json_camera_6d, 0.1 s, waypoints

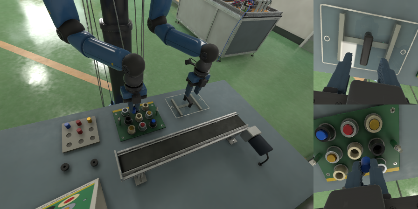R -103 14 633, -12 64 76, -91 23 -34, 17. L 184 -63 741, -11 63 77, -92 23 -33, 46. Base. Camera 614, 12 -64 -76
{"right": {"position": [-0.103, 0.014, 0.633], "rotation": [0.388, 0.736, -0.554, -0.913, 0.227, -0.339], "gripper": 0.017}, "left": {"position": [0.184, -0.063, 0.741], "rotation": [0.384, 0.740, -0.553, -0.917, 0.232, -0.326], "gripper": 0.046}, "base": [0.000, 0.000, 0.000]}

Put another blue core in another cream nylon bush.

{"right": {"position": [-0.080, 0.010, 0.641], "rotation": [0.388, 0.738, -0.552, -0.914, 0.231, -0.333], "gripper": 0.000}, "left": {"position": [0.184, -0.064, 0.741], "rotation": [0.376, 0.739, -0.560, -0.919, 0.220, -0.326], "gripper": 0.046}, "base": [0.000, 0.000, 0.000]}
